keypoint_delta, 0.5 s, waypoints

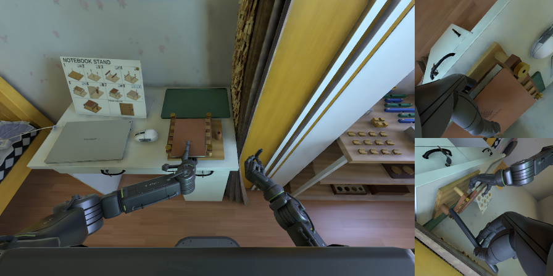R 170 530 284, 14 0 99, -99 0 14, 5, tips 13 29 104, 20 48 106, 6 45 106, -9 36 47, -19 35 43. L -85 620 394, 5 -11 99, 6 -99 -12, 52, tips 13 -7 105, 17 -72 105, 3 -72 105, -11 -72 102, -23 -74 92. Base. Head 0 54. Camera 1454, 0 81 58, 100 0 0

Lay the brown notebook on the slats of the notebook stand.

R500500500495500501506500500t501514495i499493498m499494497r500500500l500500500 L505500503501496499501505500t500500500i500500500m500500500r500500500l500500500 B500500500 E499500
